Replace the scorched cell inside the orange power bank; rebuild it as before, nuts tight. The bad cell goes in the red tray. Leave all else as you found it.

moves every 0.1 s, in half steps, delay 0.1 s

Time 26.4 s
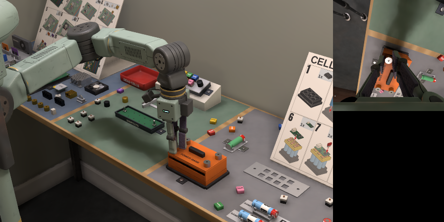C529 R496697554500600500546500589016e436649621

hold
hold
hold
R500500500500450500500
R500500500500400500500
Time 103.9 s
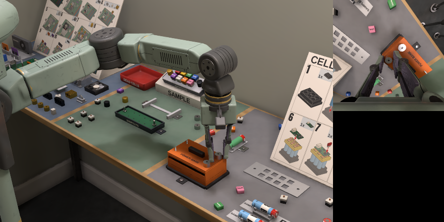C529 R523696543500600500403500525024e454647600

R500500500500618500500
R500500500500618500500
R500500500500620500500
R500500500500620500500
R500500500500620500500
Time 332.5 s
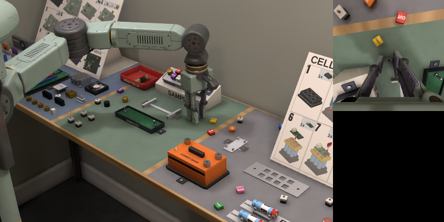C529 R514710615500600500420500440018e425649629

hold
hold
hold
hold
hold
R500486500
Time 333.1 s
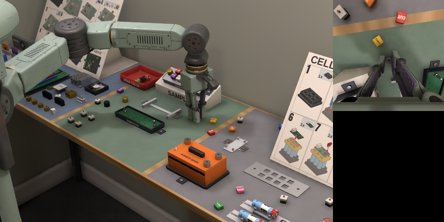C529 R514710615500600500420500440015e425649629

R499472497500494500500
R495460485500460500500
R490454470500426500500
R485454447500410500500
R478456425500406500500e498468495
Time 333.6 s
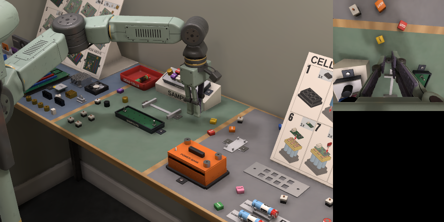C529 R512701611500600500447500415015e424642628

R476460415500408500500
R474464412499406502500
R475470411499406502500
R474476408497406501500
R473486405498406499500
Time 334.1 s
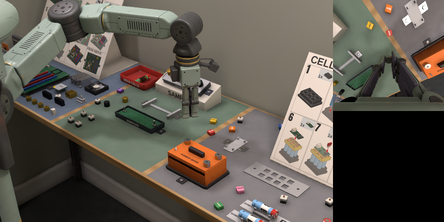C529 R506691587500600501532501405015e424632625

R473496405500406500500e517484483
R474502408499406502500e524498484
R476504413497406501500e527508485
R479502427498404499500e526506484
R483502444500408500500e517492483
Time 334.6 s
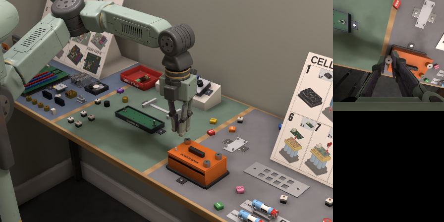C529 R498690562500600500594500465015e430630620

R489504461498418499500
R494506476498436499500
R497504490499464502500
R499502497499488502500
R500500500
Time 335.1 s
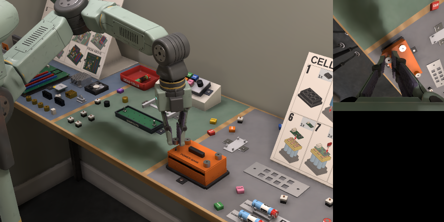C529 R496691554499600500598501520015e432626617

hold
R502500501501500498500
R502506501501494498500
R499510502500488500500
R500512500
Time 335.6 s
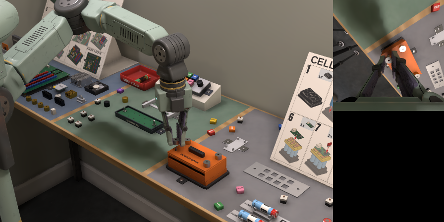C529 R496692555500600500597500524015e431626617

R500512500
R500510500
R500510500
R500510500
R500510500
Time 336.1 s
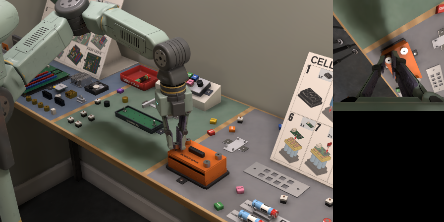C529 R496695555500600500597500526015e432628618

R500506500
R500502500
hold
hold
R500502500500550500500
R500502500500600500500
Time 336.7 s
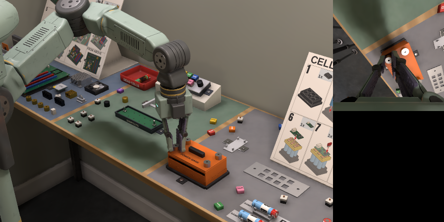C529 R496696555500600500599500512015e432629618

R500502500500618500500
R500502500500620500500
R500502500500618500500e507538509
R500502500500620500500
R500502500500622500500
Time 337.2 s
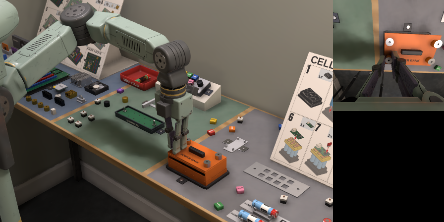C529 R496696555500600500555500416015e434638620

R500502500500620500500
R500502500500620500500
R500502500500618500500
R500502500500618500500
R500502500500618500500e506528500
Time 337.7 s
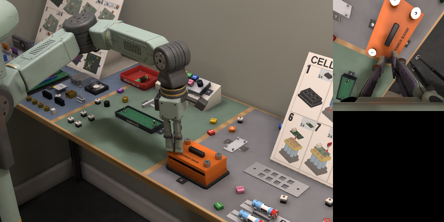C529 R497696555500600500449500414015e435643621

R500502500500620500500
R500502500500618500500
R500502500500620500500
R500502500500622500500
R500502500500620500500
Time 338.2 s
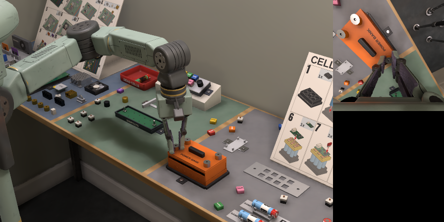C529 R497696555500600500401500510015e436649621

R500502500500618500500e498488499
R500502500500618500500
R500502500500618500500
R500502500500620500500
R500502500500622500500
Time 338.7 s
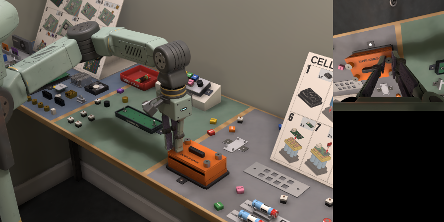C529 R497696554500600500466500594015e436650621

R500502500500618500500e498486499
R500502500500612500510
R500502500500568500508
R500500500500512500500
R500500500500452500500
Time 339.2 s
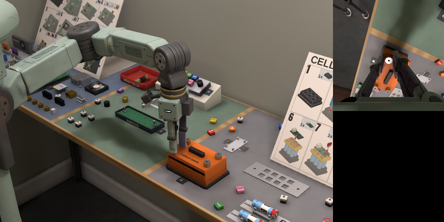C529 R496696554500600500536500593024e436649621

R500500500500406500500
R502500501500384500500
R500498500500382500500
R500498500500382500500
R499500502500380500500
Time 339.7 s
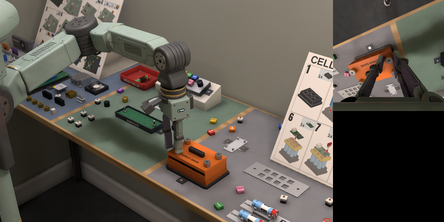C529 R497696554500600500440500580024e435643620

R501500503500382500500
R500500500500380500500
R500500500500380500500
R500500500500380500500
R500500500500384500500
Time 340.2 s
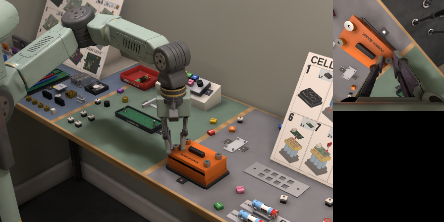C529 R497696555500600500402500481024e434636620

R500498500500382500500
R499498502500380500500
R499500502500382500500e496478494
R500500500500380500500e499500502
R500500500500380500500
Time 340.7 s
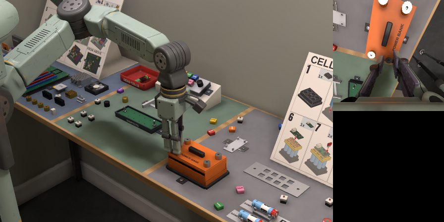C529 R497696555500600500472500404024e433631618

R500500500500380500500e499502502
R498500499500382500500e499504502
R500500500500384500500e496494500
R500500500500382500500e500502500
R501498498500384500500e500500500
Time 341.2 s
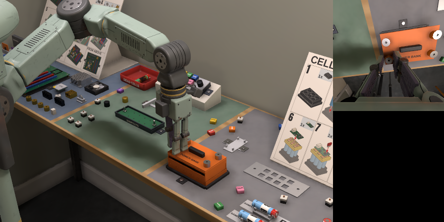C529 R496696555500600500574500433024e432630618

R500500500500380500500e501508503
R498500499500382500500e502504501
R498500499500390500484
R500500500500430500500
R500500500500480500500
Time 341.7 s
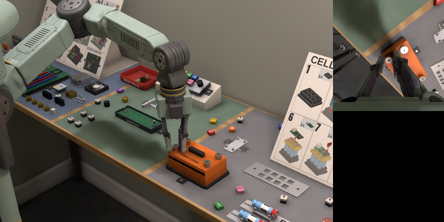C529 R496696555500600500597500524017e432628618

R500500500500544500500
R500500500500594500500
R500500500500614500500e508536507
R500500500500618500500
R500500500500622500500
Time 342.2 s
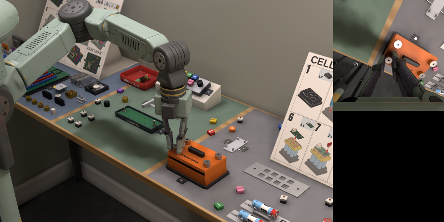C529 R496696555500600500585500448016e433635620

R500500500500618500500
R500500500500620500500
R502500501500618500500
R502500501500618500500
R500500500500620500500e508530501
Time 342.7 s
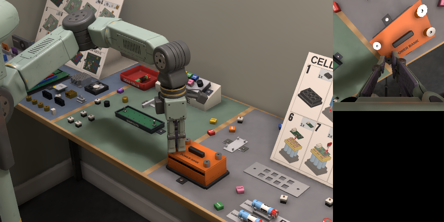C529 R497696555500600500490500401016e435641620

R500500500500618500500
R500500500500620500500
R500500500500620500500
R500500500500620500500
R500500500500620500500
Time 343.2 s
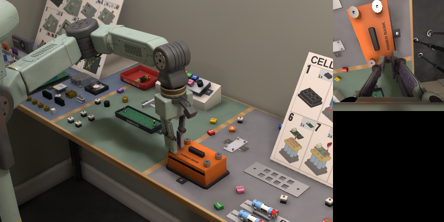C529 R497696555500600500406500466016e436647621

R500500500500620500500
R500500500500620500500e500500500
R500500500500618500500e498488499
R500500500500618500500
R500500500500620500500
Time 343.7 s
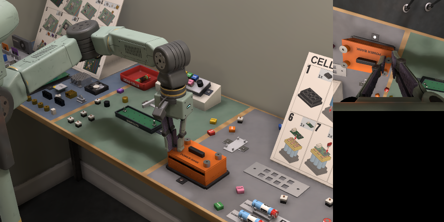C529 R497696555500600500428500570016e436648621

R500500500500620500500
R500500500500620500500e497492501
R500500500500620500500e498484499
R500500500500610500500
R500500500500568500500
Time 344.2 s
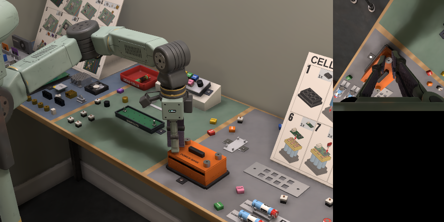C529 R496696555500600500530500595016e436648621

R500500500500524500500
hold
hold
R500500500500498500510
R500500500500488500508
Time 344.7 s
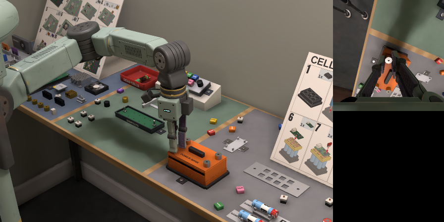C529 R496696555500600500540500592016e436649621

R500500500500448500500
R500500500500404500500
R500500500500386500500
R500500500500384500500
R502500501500380500500
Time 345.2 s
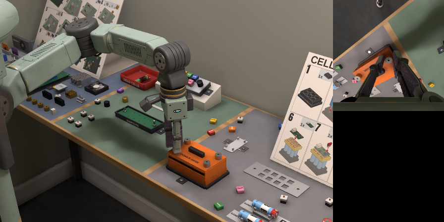C529 R496696554500600500460500592024e435645621

R502500501500380500500
R500500500500380500500
R500498500500382500500
R500500500500384500500
R500500500500380500500
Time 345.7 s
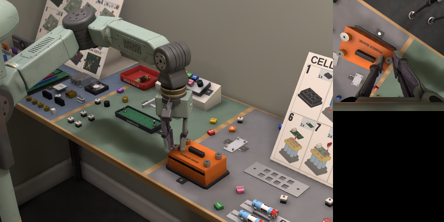C529 R497696555500600500400500505024e434638620

R499500502500380500500
R499498502500380500500
R500500500500382500500
R500500500500382500500
R500500500500382500500e498496499
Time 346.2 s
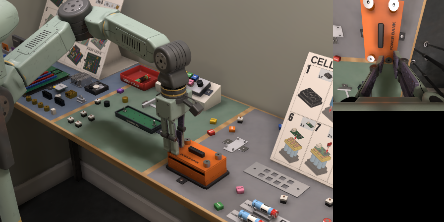C529 R497696555500600500452500412024e433630618

R500500500500382500500e499506504
R500500500500382500500e498494499
R498500499500382500500e499502502
R498500499500382500500e500500500
R500500500500380500500e500502500
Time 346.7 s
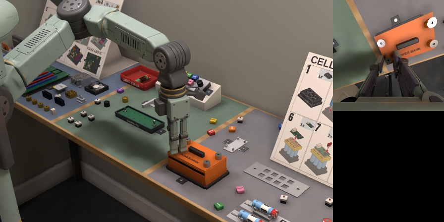C529 R496696555500600500558500419024e432630618

R500500500502382501500e500502500
R500500500500382500500
R500500500500380500500e502504501
R498498499500388500484e504508501
R501502498500430500500
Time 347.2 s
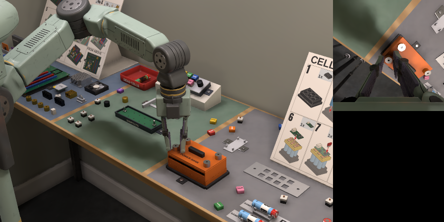C529 R496696555500600500599500514023e432630619

R500500500500480500500
R500500500500544500500
R500500500500594500500
R500500500500616500500
R500500500500618500500
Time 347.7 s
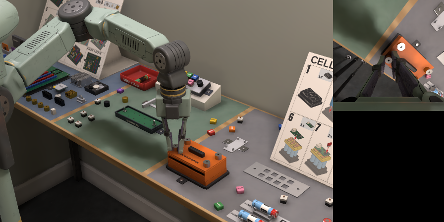C529 R496696555500600500595500468015e433634619

R500500500500618500500e506534507
R500500500500622500500
R500500500500620500500
R500500500500618500500
R500500500500620500500
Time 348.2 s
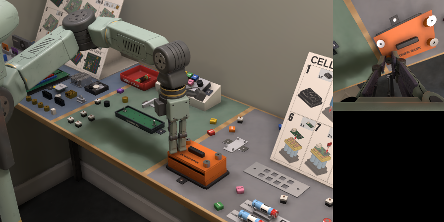C529 R496696555500600500512500401015e435641620

R502500501500618500500
R502500501500620500500e506526500
R500500500500622500500
R500500500500620500500
R500500500500620500500
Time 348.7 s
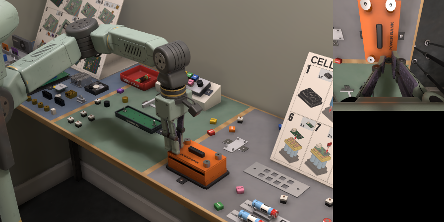C529 R497696555500600500416500446015e436647621

R500500500500618500500
R500500500500620500500
R500500500500618500500e497492501
R500500500500620500500
R500500500500620500500
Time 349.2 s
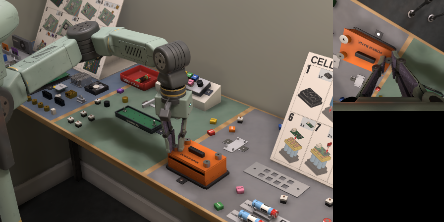C529 R497696555500600500415500552015e436648621

R500500500500618500500
R500500500500620500500
R500500500500620500500e498484499
R500500500500620500500
R500500500500608500510
